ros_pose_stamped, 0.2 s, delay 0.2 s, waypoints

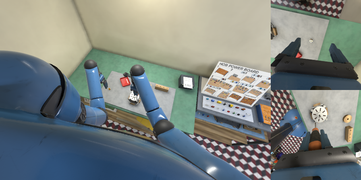R 437 180 223, 0 0 -100, 100 1 0, 30. L 400 480 165, 0 0 -100, -10 99 0, 94. Base. Head 25 60. Camera 89 28 912, 45 21 -87, 43 -90 0
right_pose: {position: {x: 0.4371, y: 0.1797, z: 0.2233}, orientation: {x: 0.704, y: 0.710, z: 0.000, w: 0.003}}
right_gripper: {position: 0.0302}
left_pose: {position: {x: 0.3995, y: 0.4799, z: 0.1647}, orientation: {x: 0.051, y: -0.999, z: -0.001, w: 0.000}}
left_gripper: {position: 0.0940}
base: {forward: 0.0000, left: 0.0000, turn_left: 0.000}
head: {pan: 0.441, tilt: 1.053}

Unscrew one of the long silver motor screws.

right_pose: {position: {x: 0.4369, y: 0.1807, z: 0.2200}, orientation: {x: 0.342, y: 0.940, z: -0.003, w: 0.002}}
right_gripper: {position: 0.0253}
left_pose: {position: {x: 0.4002, y: 0.4801, z: 0.1637}, orientation: {x: 0.051, y: -0.999, z: 0.000, w: 0.001}}
base: {forward: 0.0005, left: -0.0001, turn_left: -0.001}
head: {pan: 0.438, tilt: 1.053}
